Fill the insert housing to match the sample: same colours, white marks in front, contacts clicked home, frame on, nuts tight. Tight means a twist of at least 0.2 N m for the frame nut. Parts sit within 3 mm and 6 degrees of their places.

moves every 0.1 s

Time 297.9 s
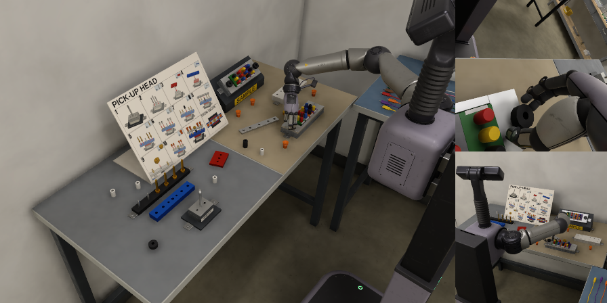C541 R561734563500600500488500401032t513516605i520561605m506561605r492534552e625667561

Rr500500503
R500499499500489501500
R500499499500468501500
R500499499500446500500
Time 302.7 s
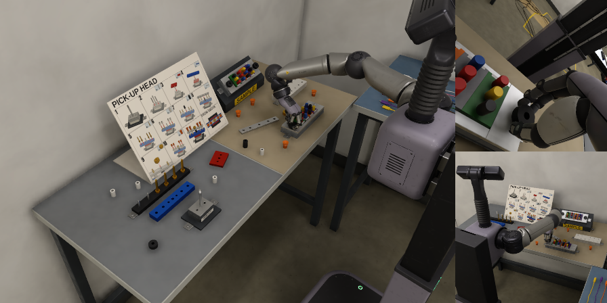C541 R561735564500600500567500425018t512524605i521553605m505556605r492535548e610668555

R499498498500572501500t500499500i500501500m500501500r500499500
R498498498499556501500t500498500i500502500m500503500r500499500
R498498499499531501500t500497500i500504500m500504500
R499499499499493500500t501495500i500507500m500505500r500500501
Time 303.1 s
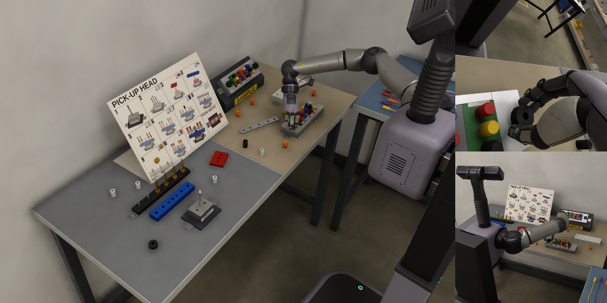C541 R561734563500600500497500400024t512520605i521556605m505558605r492534548e623667561

R500499499500461500500t501495499i500507499r500500504
R500500499500440500500t500497499i499505500r500499505
R500499499500431500500i499502500m501501500r500499505
R500499499500428499500r500500504
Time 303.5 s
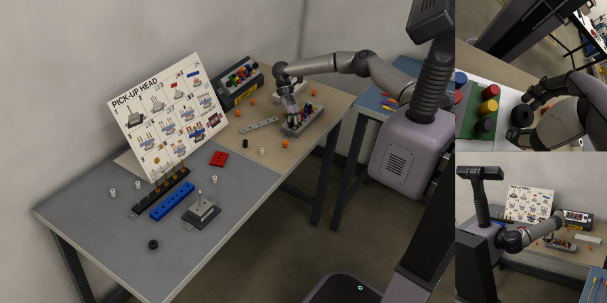C541 R561735564499600500546501411033t512516604i520562605m505562605r492533553e613668557

R500498499500426499500
R500498499500426499500
R500498499500426499500
R501498500500427499500
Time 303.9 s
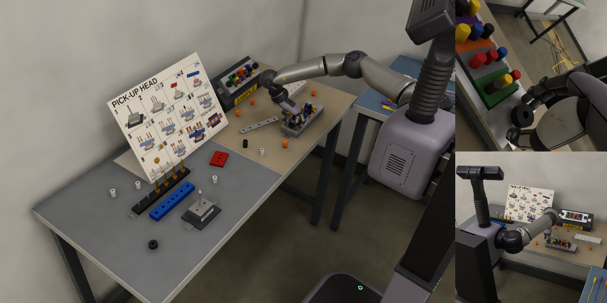C541 R561735564499600500596500472033t512516604i520562605m506562605r492534555e605665552

R500498500500427499500
R500499500500427500500
R500499499500427500500
R500499499500427500500
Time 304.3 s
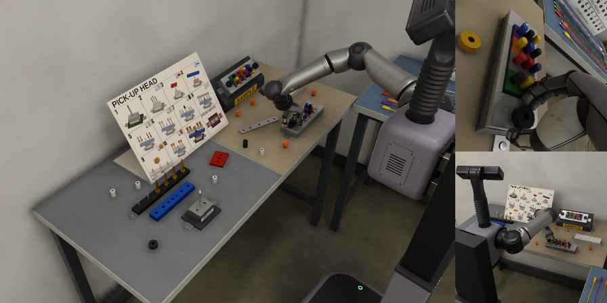C541 R561734564500600500591500541033t512516604i520562605m506562605r492534555e608658553

R500499499501427500500
R500499499500427500500
R500499499500427500500m500502501e543484513
R500500500500427500500
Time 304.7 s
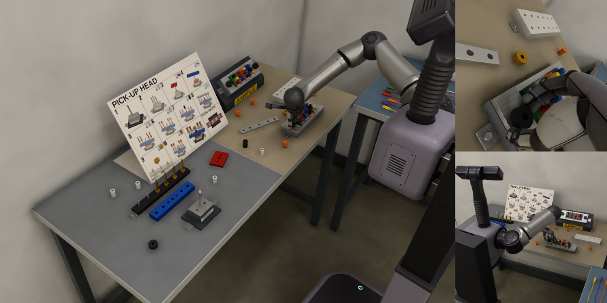C541 R561734564500600500524500597032t512516604i520562605m505561605r492534555e618650556

R500500499500427500500
R500499498500427500500m500503501
R500499497500427500500t500504500i500495500m500495500
R499499497500427500500e548496504
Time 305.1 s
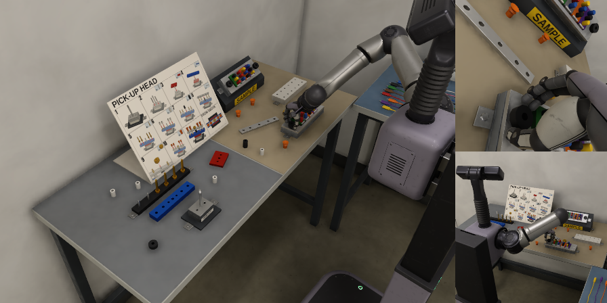C541 R561734564501600500446501584032t512517604i520561605m505562606r492534555e634648560

R500499498500432501500t500504500i500495500m500494499
R499498499500447501500t500503500i500495500m500494500
R499498500500465502500t500503500i500495500m500499500
R499498500500482501500t500503500i500495500
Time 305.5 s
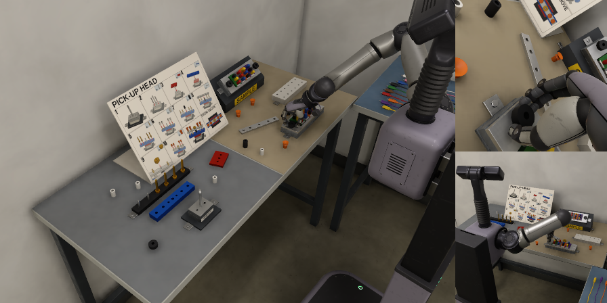C541 R561734563501600500406501535022t512521604i520555605m505556606r492534555e642644559

R499498500500492501500t500499500i500495500
Rt500506499i499498499m500496499
Rt501514496i499494497m500492497r500500498
R500499500t502522493i498491496m500489496
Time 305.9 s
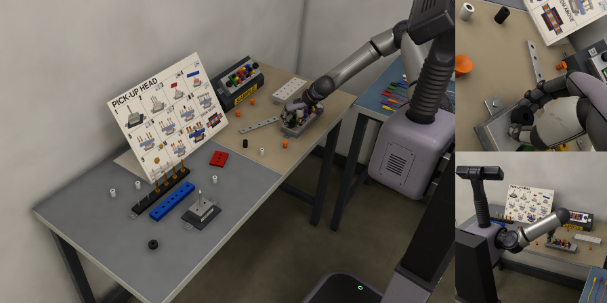C541 R561734563500600500404500529020t513521604i520553605m505554605r492534555e641643559

R500499500500501500500t501521493r500500497
R500499500500516499500
R500499500500538499500i499491497r500500498
R500499501500557500500t500519494r500500498
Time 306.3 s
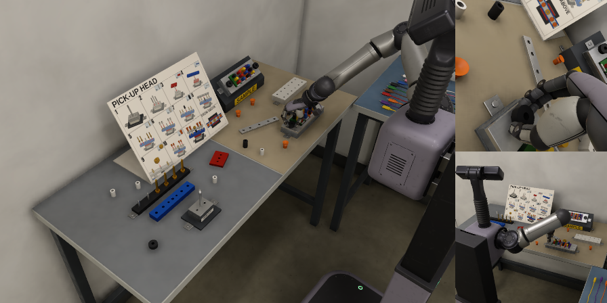C541 R561734563500600500407501536018t513523604i520553605m506554605r492534552e642645560

R500499501501568501500t500514496i499493498m499492497r500500498e472515503
R500499501502572501500t500516495m499491497r500500498
R501499500502573500500t501519494i498492497r500500498
R501499500501574500500t501520493i498491497m500490496r500501498
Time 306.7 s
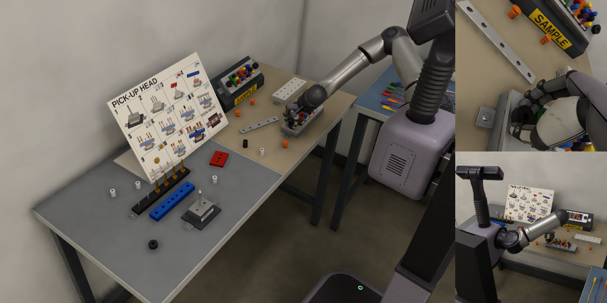C541 R561734564500600499463501593018t513522604i520552605m505554605r492534549e631649560

R501499500501574500500e449512489
R502499499501573500500
R502499499501573499500i499492498r500501499
R502499498500573499500
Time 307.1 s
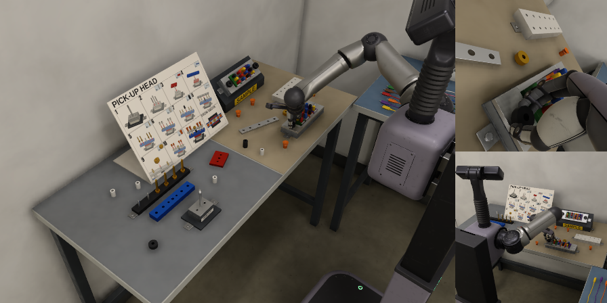C541 R561735564499600500532501595018t512522604i520552605m506553605r492535548e616653556

R501499498500573499500
R501499497500573500500
R501499497500572500500
R501499497500572500500
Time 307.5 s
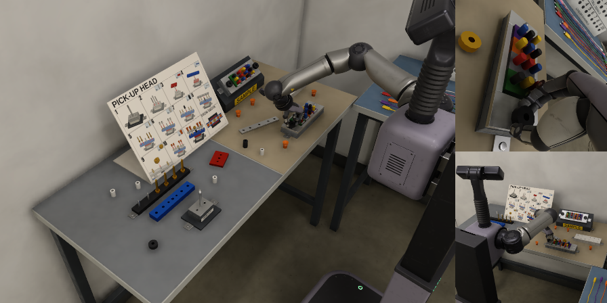C541 R561735564500600500591500541018t512522604i520552605m506554605r492535547e607660553

R500499497500572500500
R500499497500573500500
R500499497500573500500
R499499497500573500500t503520494r500501500
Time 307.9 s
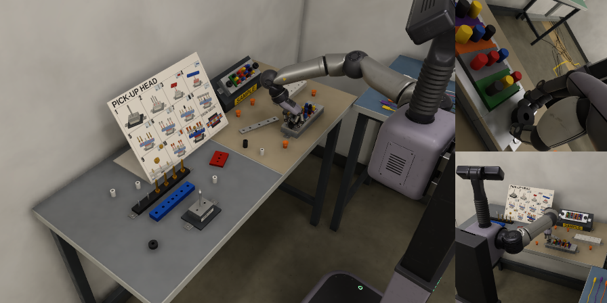C541 R562735564499600500593501463018t512522604i520552605m506554605r492535547e606667553

R499499497500573500500t503518494i499493497m499490496
R498499498500573500500t501508498i499497499m499496499
R498499498499572500500t499500500i499500500m500501500r500499500
R499499498499561500500t499498500i500501500m500502500
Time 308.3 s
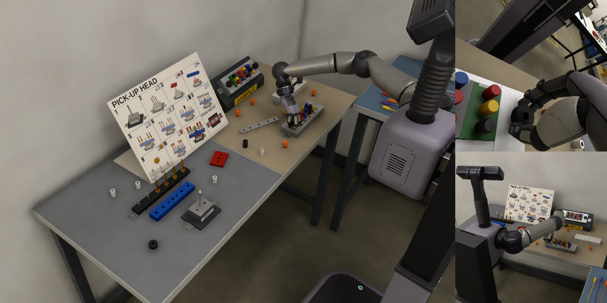C541 R561735563499600501529501404020t513522604i520553605m506555605r492536547e616668558

R499499499499545500500t499497500i500502500m501503500
R499499499499527500500t500497500i500503500m500504500
Rt500495500i500508500m500506500r500499503
Rt500497500i499508500r500499504
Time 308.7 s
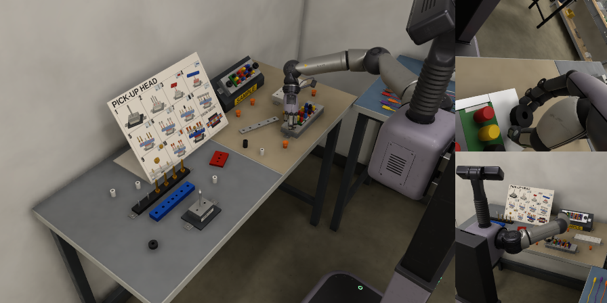C541 R561735563500600500489500401028t512518604i520558605m506559605r492535548e625667561

Ri500505500r500498505
Rr500499505
Rr500500504
R500499499500493500500m499500500
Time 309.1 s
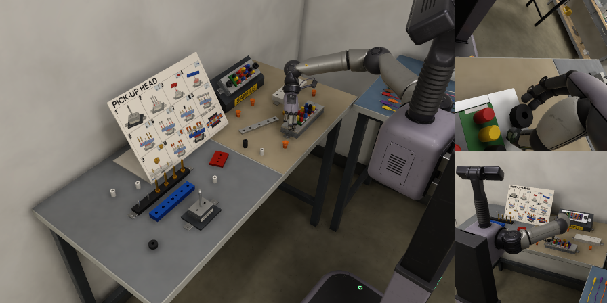C541 R561735563500600500488499401034t512516604i520563605m506562605r492533554e626667561

R501499499501472500500
R500499499501450500500r500500501
R500499498501435499500
R500499498500428499500
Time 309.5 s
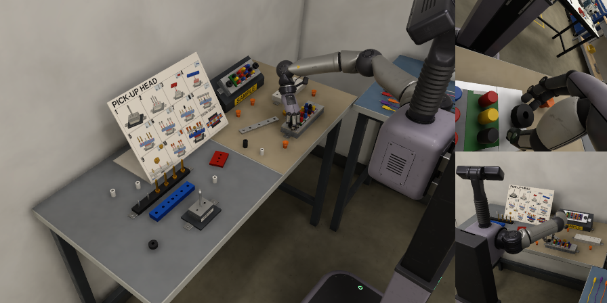C541 R561735564499600500529501404034t512516604i520563605m505562605r492534555e616668558

R500499498500425499500
R501498499500424499500
R501498500500424499500
R500498500500424499500
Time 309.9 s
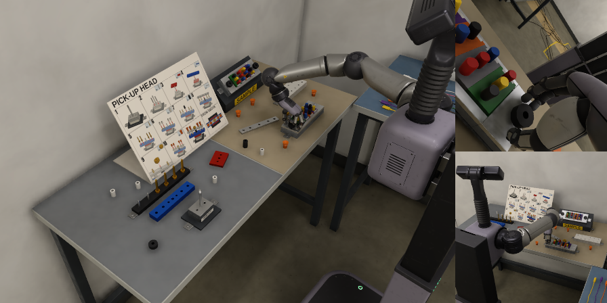C541 R561735563499600500590501457034t512516604i520563605m505562605r492534555e606667553

R500498500501424499500
R500499499501424499500
R500499499501425499500
R500499499500425499500e522478509
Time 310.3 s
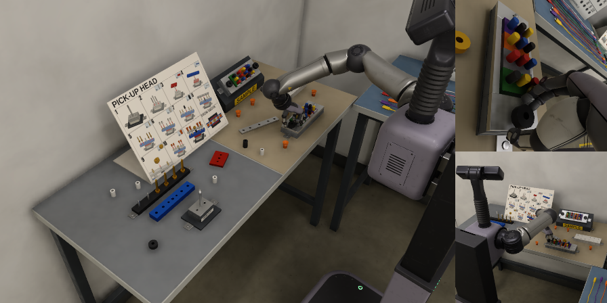C541 R561735564500600500596500528034t512516604i520562605m505562605r492534555e607660553

R500499499500425499500
R500499499500425500500i500501500
R500499499500425500500m501502500
R499499500500424500500m501503501
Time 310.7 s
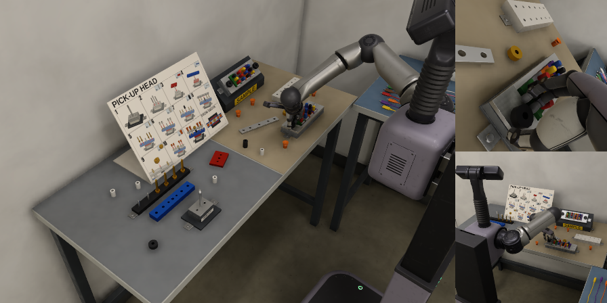C541 R561734564500600500534500594032t512516604i520563605m505559604r492534555e617653556

R499501500499424500500m501505501
R500500499499424500500e557492511
R500499497500425500500
R500498497500430500500m500500499e552499506
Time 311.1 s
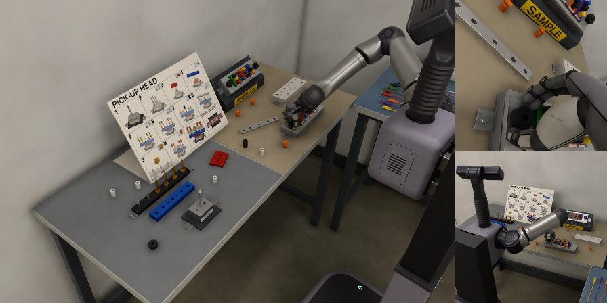C541 R561735564501600499453501588034t512516604i520563605m506563605r492534555e633649560

R500498498501445501500m500499500
R500499499500463501500
hold
R499499500500492501500
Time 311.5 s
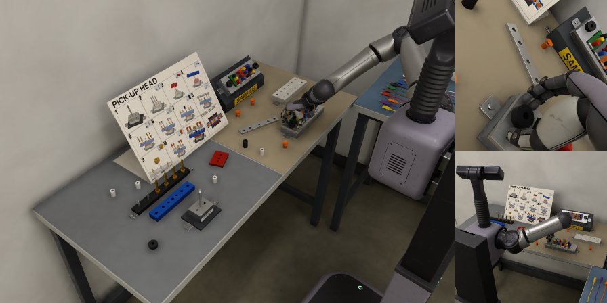C541 R561735563500600500416500555034t512516604i520563605m506563605r492534555e643649561

hold
hold
hold
hold
Rt501503501i500496500m500495500
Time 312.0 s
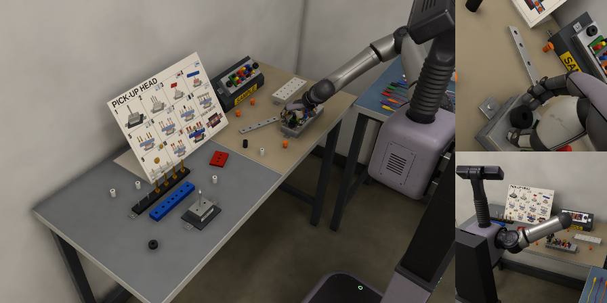C541 R561734564500600500415499553034t512516604i520563605m506563605r492534555e643649561

Rt501504501i500495500
Rt501504500i500495500m500495500
Rt500505500i500495500m500495500
Rt500503500i500495500m500495500
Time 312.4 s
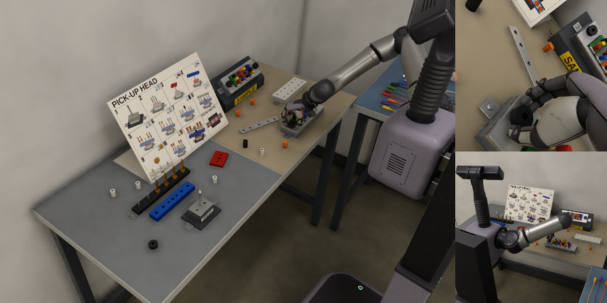C541 R561734564500600500415499553026t513519605i520558605m505557605r492534555e643649561

Rt500501500i500495500m500495500
Ri500495500
Rt500502500i500498500m500499500
Rt501513497i499496498m500495497r500500499
Rt502522494i498492497m499491496r500500497
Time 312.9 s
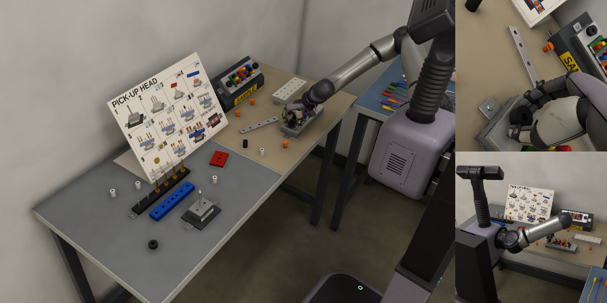C541 R561734564499600500415499553020t513520605i520553606m506554606r492534555e643649561

R500500499500504499500t503528490i498488496m499487494
R500500500500523499500
R500499500500545499500t502526490r500500498
R500499500500563500500r500500498
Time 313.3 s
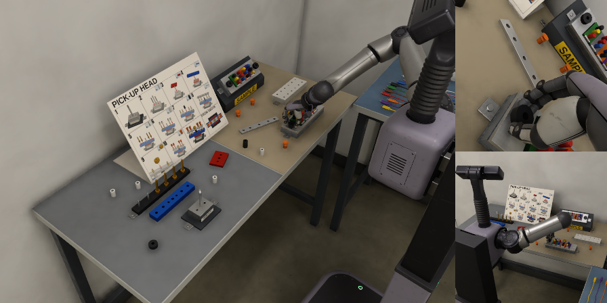C541 R561735564501600500427501568018t513522605i521552605m505553605r492534552e640649561

R500499500501571500500i497488495m499487494r500500498
R501499500501574500500e447508492
R501499500501573500500r500500498
R501499499501565500500
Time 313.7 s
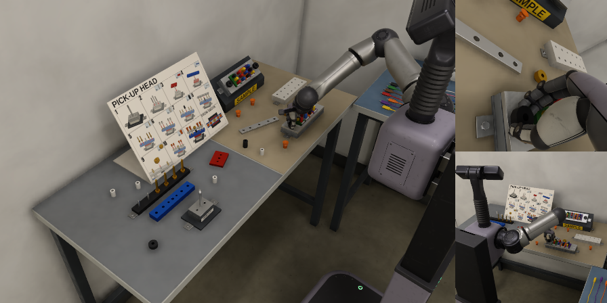C541 R561735564500600499497501600018t512522605i519551605m504553605r492534550e624651559

R501499499501555500500
R502499498501548499500i499490497r500501498
R502499498501544499500
R502499498500543499500t507527490
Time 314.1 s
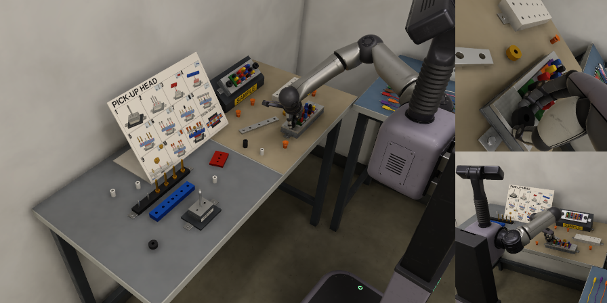C541 R561735564500600500553500585017t508522604i520550605m505554605r492535548e614655555

R502499498500543500500
R501499498500543500500t510526491m500486494r499501499
R502499498500540500500
R501498497500529500500t513525491i497490496m500485494
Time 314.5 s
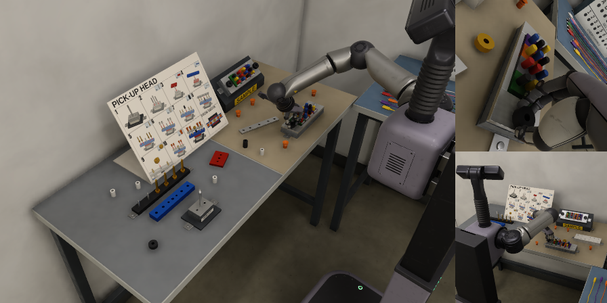C541 R561735564500600500582500557016t505523604i521550605m504554605r491535547e608659553

R502499497500517500500
Rt515525491m500484493r500501500
hold
Rt517526491
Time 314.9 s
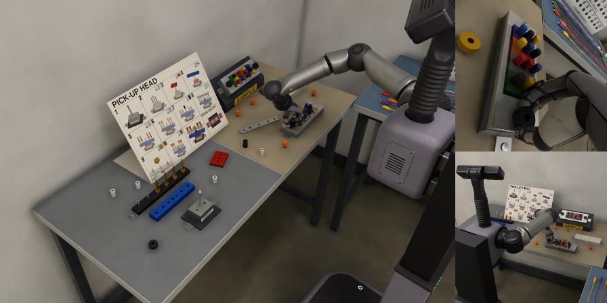C541 R561735564500600500592500539016t505523604i521550605m505554606r491536547e607660553

R501499497
hold
Rt517526490i497490496
R501499497500508500500
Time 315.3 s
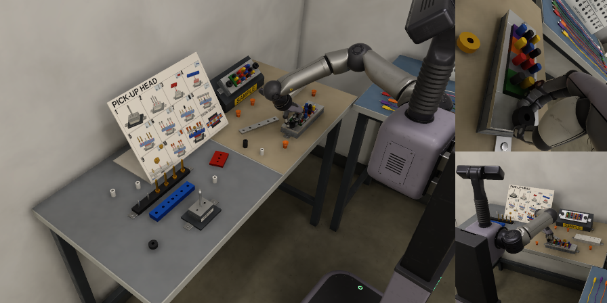C541 R561735564500600500592500539016t507523604i521550605m505554606r491537547e607660553

R501499497500522500500
R501499497500527500500t516527489i496489495
R501499497500522500500
hold
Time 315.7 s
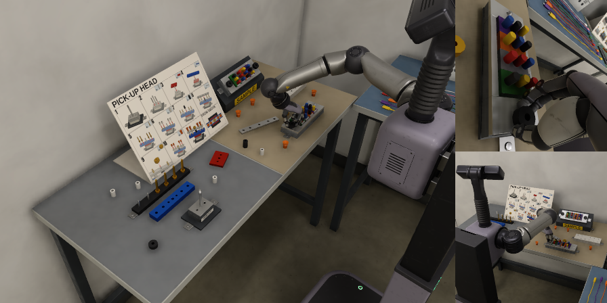C541 R561735564501600500598499521017t509523604i521550605m505555606r491537547e606662552

Rt508523490i497490496m499483491
Rt492513495m499486494
Rt491505499
Rt493503500i499492498
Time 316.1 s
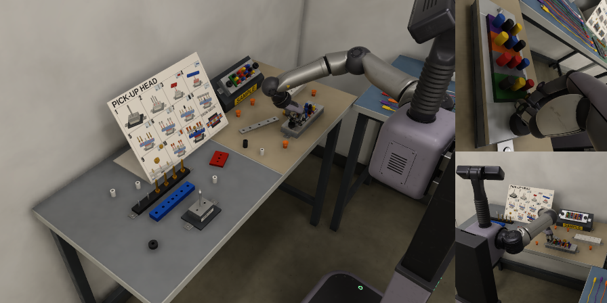C541 R563735565501600500599499513000t525544597i519547603m504548604r491537547e606663552

Rt493495502i500498499m501496498r500499502
Rt492480506i501509501m501507500r500499504
Rt491471507i501516501m501515501r501497506
Rt490468507i501517501m501515501r500499505
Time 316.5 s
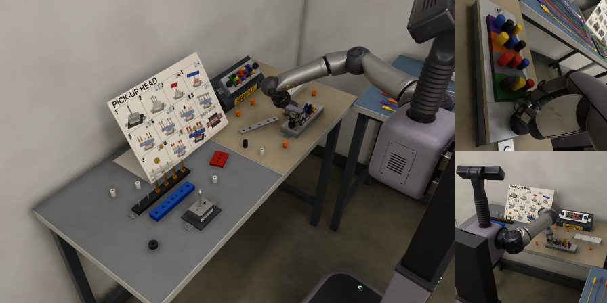C541 R562734565501600501599499512002t525540598i519554605m505555604r491535550e605662552

Rt488465507i501511501r500499505
R497502494499498501500t484465504i500504500m500504500
Rt486481500
Rt496501500
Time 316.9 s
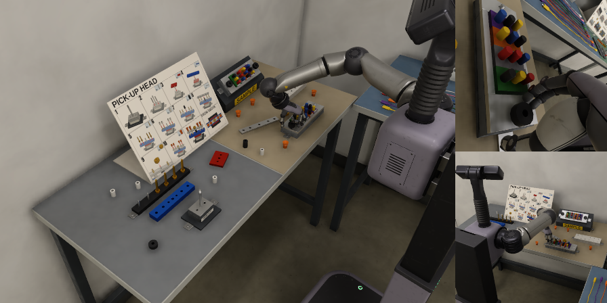C541 R561735563501600500599499514048t511504604i520564605m505565605r491534555e605663552

R501499501t501509500
Rt504510500
hold
hold
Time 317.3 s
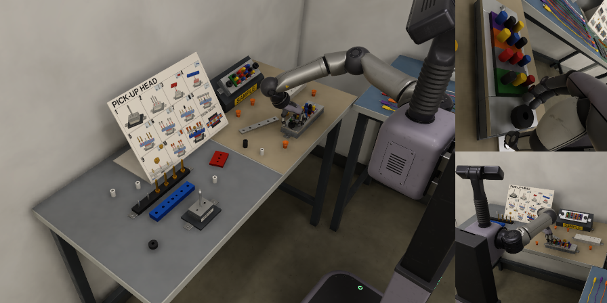C541 R561735564500600500599500514040t512512604i520564605m505565605r491534555e605663552

hold
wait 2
R500499499500482500500t500502500m500499500
R500499499500465500500t501510499i500496500m500495499r500500499
R500499499500461500500t500503500i500499500m500498500r501500500
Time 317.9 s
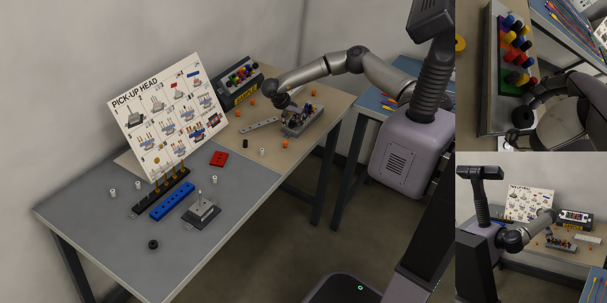C541 R561735564500600500596500528035t513516604i519563605m505564605r491534555e606661552

R501499499500468500500t501512498i500494499m500494499r500500499e511492505
R500499499500481500500t499497501i500500501m500501501r500500501
Ri500501501
R500499499t499494501
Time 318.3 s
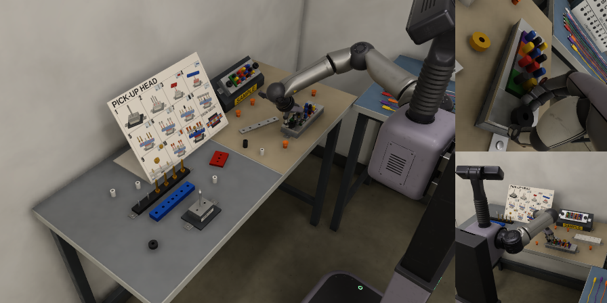C541 R561735564500600500585500553029t513520604i520561605m505561605r491534555e609659554

Rt500497500
Rt500499500
hold
Ri501501499
R501500498
Rt500506500i500495500m500495500
Ri500496501
